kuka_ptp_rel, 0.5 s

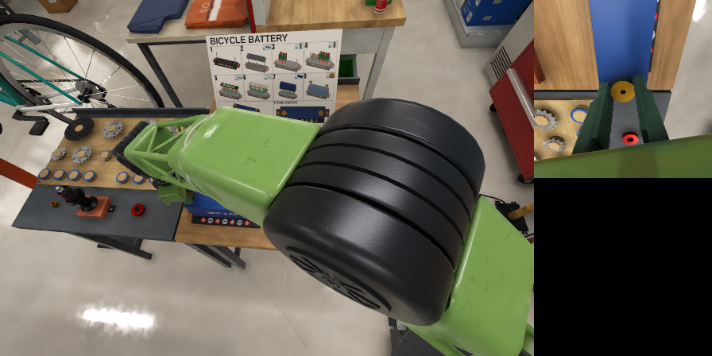R joints -14 51 71 0 58 -41, 1011 238 94, 0 0 -100, -82 58 0, 25. Torso joints 560. Camera 595 225 727, 41 -25 -88, -69 -71 -12

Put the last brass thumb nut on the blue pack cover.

PTP_REL {A1 0.03, A2 0.00, A3 0.03, A4 0.22, A5 0.01, A6 43.16}
GRIP(17.1)
